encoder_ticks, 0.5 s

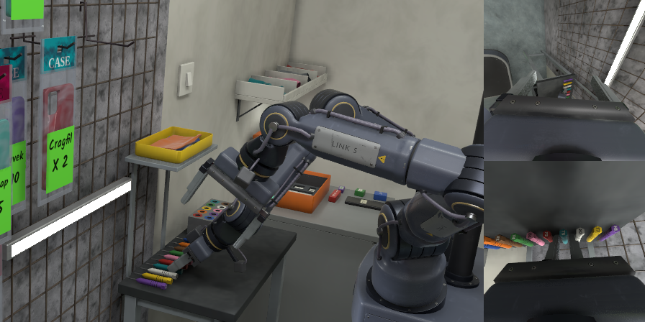R joints -43 77 -12 78 -95 27 -60, 593 134 19, 70 5 -71, -8 100 0, 18. L joints -59 -40 -58 111 -55 65 -80, 373 432 290, 50 -2 -87, 86 7 50, 110. Torso joints 506. Base. Camera -66 1416 713, 36 -89 -28, -91 -40 10
1553,2927,1912,2940,970,2355,1362,18,1375,1598,1391,3310,1425,2783,1137,110,506,0,0,2048

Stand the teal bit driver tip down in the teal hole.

1558,2932,1913,2929,976,2355,1352,12,1375,1598,1391,3310,1424,2783,1137,110,506,0,0,2048
